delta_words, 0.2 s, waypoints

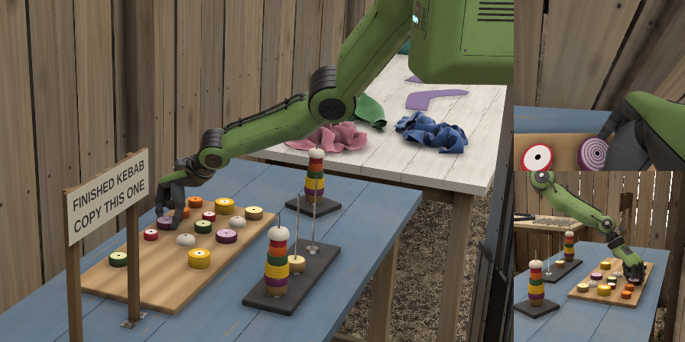R -173 771 1745, -17 98 -12, -60 0 80, 26, tips 15 18 124, 15 74 125, 7 44 72, -10 40 65. Base. Camera 802, 1 35 94, 100 -3 0

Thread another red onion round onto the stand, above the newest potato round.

R right 2 up 15 near 1 cw 1 close 16t501510499i501491499m500500497r500500497 B500500500
